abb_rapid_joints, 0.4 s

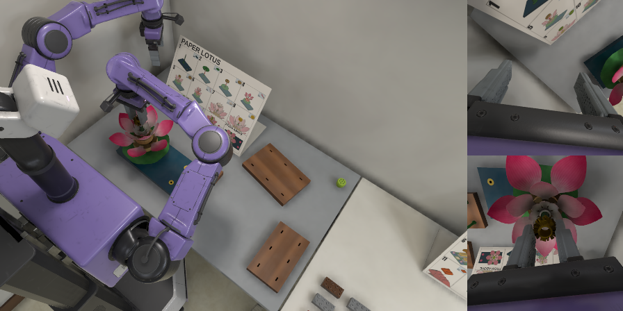R joints 109 -4 92 84 -34 -114 116, 374 135 235, 0 0 -100, -18 98 0, 32. L joints 136 11 12 60 11 -93 159, 620 276 258, 0 0 -100, -80 -59 0, 94. Torso joints 648. Base. Camera -4 -458 1085, 46 26 -85, 59 -80 7
T_ROB_R: MoveAbsJ [109.0,-3.8,92.4,84.5,-33.8,-113.8,115.9], vmax, fine, tool0;
T_ROB_R: g_MoveTo 31.9;
T_ROB_L: MoveAbsJ [136.3,11.1,12.0,60.4,11.3,-93.3,159.2], vmax, fine, tool0;
T_ROB_L: g_MoveTo 94.0;
Set_torso [647.9];
Set_base [0.0,0.0,0.0];

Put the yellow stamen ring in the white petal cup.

T_ROB_R: MoveAbsJ [105.4,-3.5,91.0,86.5,-38.7,-111.0,115.6], vmax, fine, tool0;
T_ROB_R: g_MoveTo 29.6;
T_ROB_L: MoveAbsJ [136.4,11.1,12.0,60.4,11.3,-93.3,159.2], vmax, fine, tool0;
Set_base [-0.1,0.0,0.0];
